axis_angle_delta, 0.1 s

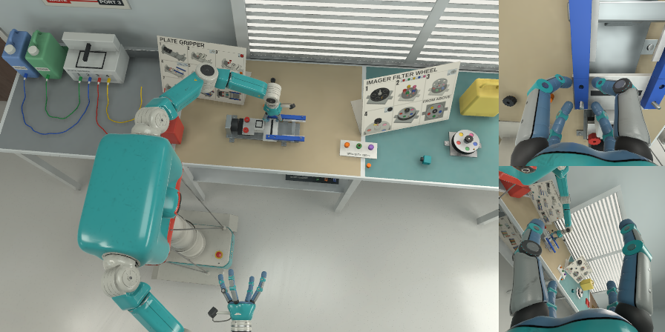R 420 -233 531, -10 99 -7, 92 12 36, 126, tips 0 -73 123, 72 0 123, 0 72 123, -72 0 123. L 447 542 66, 1 1 -100, 70 -71 0, 44, tips 0 28 123, 28 0 124, 0 -29 123, -30 0 123. Base. Camera 528 -316 1814, -9 32 -94, 99 10 -6

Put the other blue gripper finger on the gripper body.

right position: 0.0 0.0 0.0
left position: 0.4 0.6 2.7; rotation: 0.27 -0.74 0.61 2.0; gripper: 4.4; thumb: 0.0 0.1 0.0; index: 0.0 0.0 0.0; middle: 0.0 0.0 0.0; ring: -0.1 0.0 0.1
